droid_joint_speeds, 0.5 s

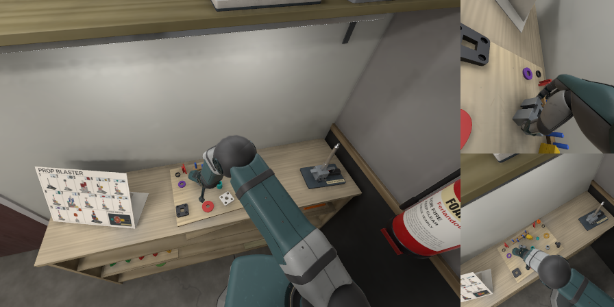R joints -45 66 93 -20 -31, 499 431 50, 32 -12 -94, 36 93 0, 33, tips 15 13 124, 15 78 125, 6 44 66. Torso joints 781. Base. Head 11 51. Camera 15 187 927, 61 12 -78, 19 -98 0

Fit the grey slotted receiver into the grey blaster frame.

[-0.01, 0.01, 0.08, -0.19, -0.32, 0.81, 0.000, 0.000, 0.000, 0.000, 0.000, 0.000, 0.000, 0.002, -0.003, 0.000, 0.000, 0.000, 0.000, 0.00, 0.00]
